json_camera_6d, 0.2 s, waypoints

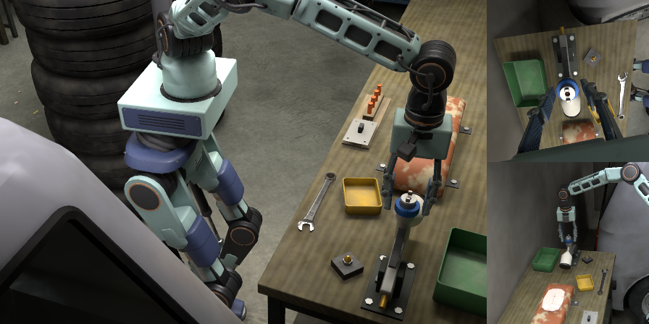R 309 72 1060, 3 80 60, -96 -14 24, 57. Base. Camera 899, -4 -79 -61
{"arm": {"position": [0.309, 0.072, 1.060], "rotation": [-0.274, 0.586, -0.763, -0.961, -0.140, 0.238], "gripper": 0.057}, "base": [0.000, 0.000, 0.000]}

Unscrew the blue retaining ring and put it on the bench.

{"arm": {"position": [0.309, 0.073, 1.059], "rotation": [-0.918, 0.264, -0.297, -0.396, -0.540, 0.743], "gripper": 0.057}, "base": [0.000, 0.000, 0.000]}
